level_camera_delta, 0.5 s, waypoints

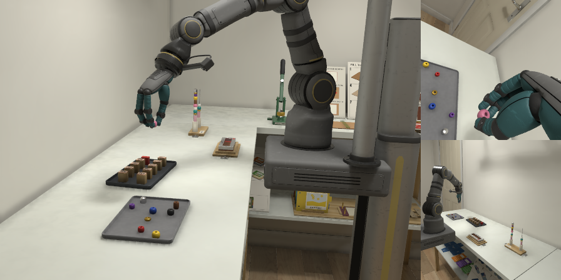R -116 185 947, 0 100 0, -69 0 -72, 9, tips 13 28 104, 20 49 106, 5 50 105. Base. Camera 1174, 1 23 97, 100 -3 0

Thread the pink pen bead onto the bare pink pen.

R444473638501527500491t501504499i500498499m500499500 B500500500
